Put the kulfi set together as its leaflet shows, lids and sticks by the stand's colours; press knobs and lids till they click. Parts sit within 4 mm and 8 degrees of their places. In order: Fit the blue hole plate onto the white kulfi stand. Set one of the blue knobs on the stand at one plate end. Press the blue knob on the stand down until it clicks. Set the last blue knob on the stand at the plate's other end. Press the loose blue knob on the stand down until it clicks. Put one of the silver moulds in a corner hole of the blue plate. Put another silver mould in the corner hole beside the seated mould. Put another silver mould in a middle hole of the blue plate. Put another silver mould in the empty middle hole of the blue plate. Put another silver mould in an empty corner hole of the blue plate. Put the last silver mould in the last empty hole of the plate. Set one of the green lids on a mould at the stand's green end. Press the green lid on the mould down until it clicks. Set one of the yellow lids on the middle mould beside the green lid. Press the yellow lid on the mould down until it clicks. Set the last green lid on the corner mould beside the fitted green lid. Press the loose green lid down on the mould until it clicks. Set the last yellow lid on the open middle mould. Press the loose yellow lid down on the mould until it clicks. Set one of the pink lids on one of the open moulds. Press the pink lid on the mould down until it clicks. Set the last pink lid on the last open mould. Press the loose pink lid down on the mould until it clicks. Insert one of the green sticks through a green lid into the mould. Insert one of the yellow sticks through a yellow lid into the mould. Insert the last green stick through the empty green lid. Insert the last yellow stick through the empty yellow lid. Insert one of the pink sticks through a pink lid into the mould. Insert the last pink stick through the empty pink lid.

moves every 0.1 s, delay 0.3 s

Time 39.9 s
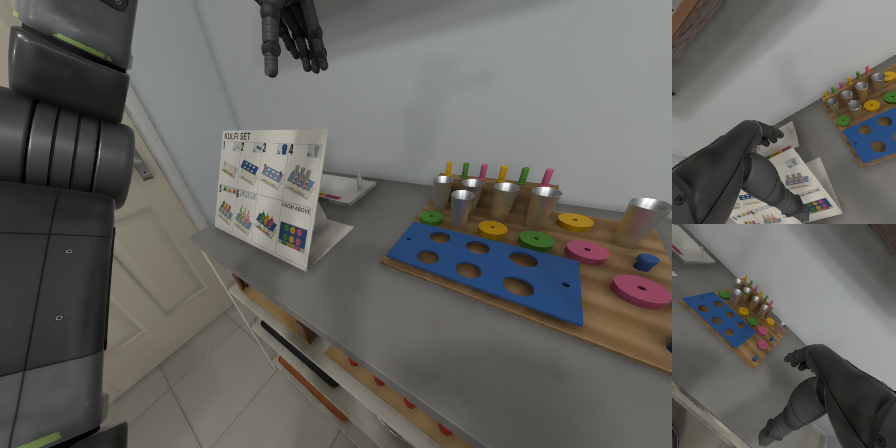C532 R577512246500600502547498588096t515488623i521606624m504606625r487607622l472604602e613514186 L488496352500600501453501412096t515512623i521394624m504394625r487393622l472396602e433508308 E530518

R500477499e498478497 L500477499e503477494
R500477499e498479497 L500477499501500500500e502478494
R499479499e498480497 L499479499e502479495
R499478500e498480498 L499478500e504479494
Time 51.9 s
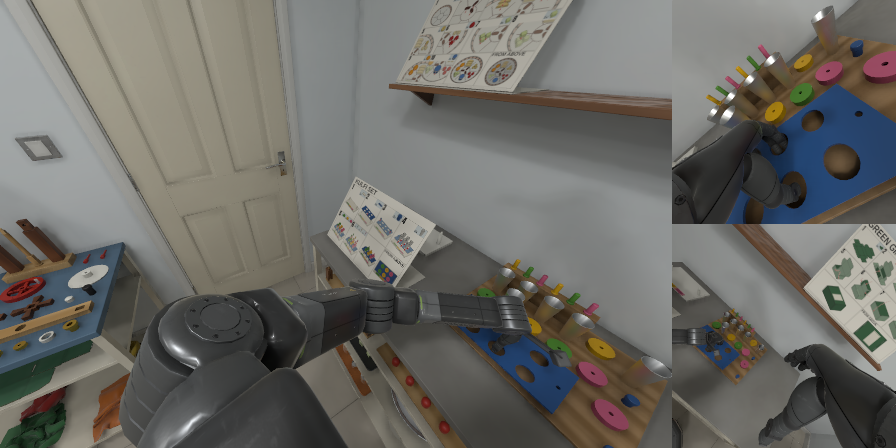C536 R607519243499600500576500565096t515488623i521606624m504606625r487607622l472604602e613523174 L617661333500600500414500449052t515487624i524420625m507420625r490460566l479461559e517603324 E550535

Lt500489500i500511500m500512500
Lt500488500i500512500m500512500
L498498500t500489500i500512500m500512500
Lt500490500i500511500m500506500
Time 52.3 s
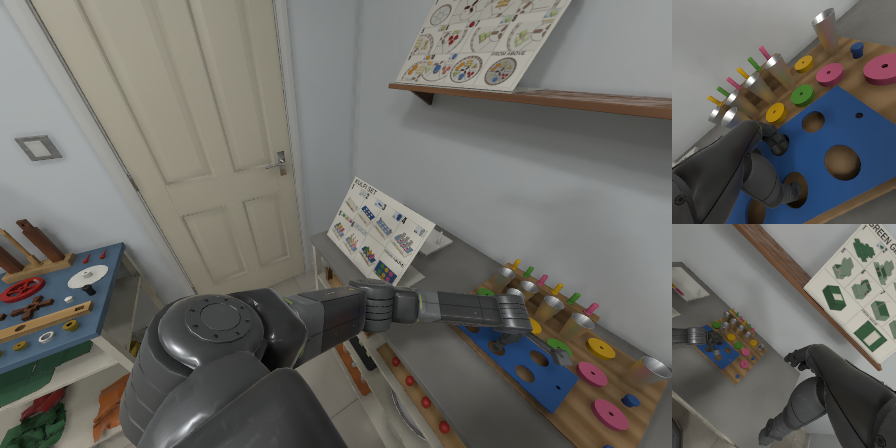C536 R607520243499600500576500565096t515488623i521606624m504606625r487607622l472604602e612523174 L617659333500600500414500449046t515484624i524423625m506422625r490460566l479461559e517603324 E550535

Lt500501500i500501500m500501500
Lt501494498i499502498m500502498r500500499
Lt501487496i499505497m500505497r500500497l500500498
Lt501484495i499507498m500507497l501500497
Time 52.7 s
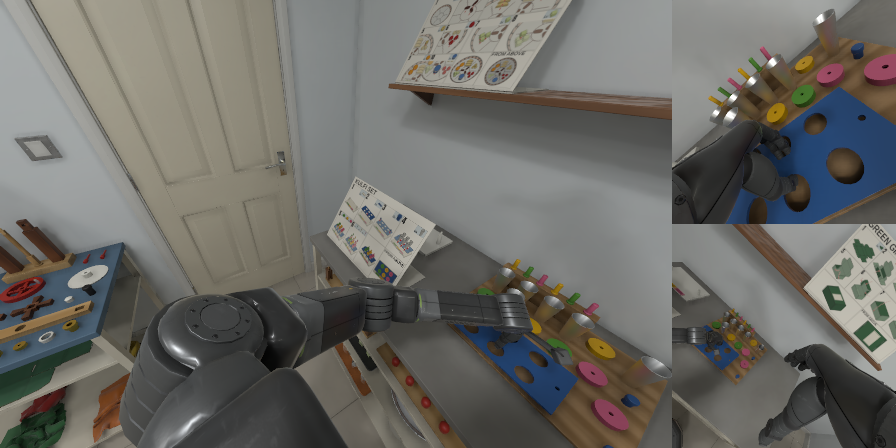C536 R607519243499600500576500565096t515488623i521606624m504606625r487607622l472604602e612523174 L617659333500600500414500449027t515475625i524434626m506433626r490460566l479461559e517603324 E550535

Lr500500497
L499494500t501485496i499508498m499508497r500500497l501499497
L499486500m499508498
L499479500r499500497l500500498
